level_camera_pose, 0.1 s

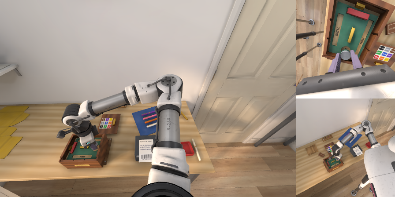R -272 544 278, 0 100 1, -52 -1 86, 31. Base. Camera 654, 0 65 76, 100 0 0
R432636320500600501448499586031 B500500500

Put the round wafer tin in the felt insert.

R432640320500600501448499586027
